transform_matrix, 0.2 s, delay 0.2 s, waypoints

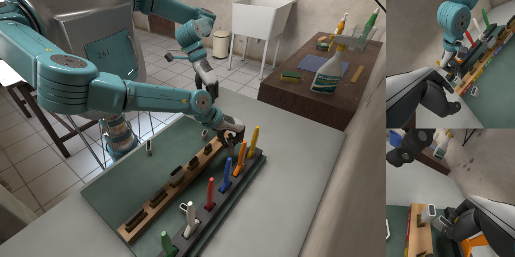R 601 -37 73, 5 4 -100, 83 56 6, 2, tips 15 33 124, 16 58 125, 7 44 69. L 474 49 158, 0 0 -100, -92 38 0, 14, tips 15 -26 124, 15 -68 125, 6 -43 74. Base. Camera 714 -502 562, -35 66 -67, 89 45 -3
right matrix: -0.563 0.825 0.051 0.601 0.827 0.561 0.037 -0.037 0.001 0.063 -0.998 0.073; gripper: 0.002; thumb: 0.015 0.033 0.124; index: 0.016 0.058 0.125; middle: 0.007 0.044 0.069
left matrix: -0.384 -0.923 -0.002 0.474 -0.923 0.384 0.002 0.049 -0.001 0.003 -1.000 0.158; gripper: 0.014; thumb: 0.015 -0.026 0.124; index: 0.015 -0.068 0.125; middle: 0.006 -0.043 0.074
base: 0.000 0.000 0.000

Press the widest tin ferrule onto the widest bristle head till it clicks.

right matrix: -0.400 0.915 0.051 0.573 0.917 0.399 0.028 -0.111 0.005 0.058 -0.998 0.104; gripper: 0.000; thumb: 0.017 0.049 0.119; index: 0.018 0.043 0.120; middle: 0.007 0.044 0.065
left matrix: -0.384 -0.923 -0.003 0.474 -0.923 0.384 0.003 0.049 -0.002 0.003 -1.000 0.157; thumb: 0.014 -0.026 0.124; middle: 0.006 -0.044 0.074
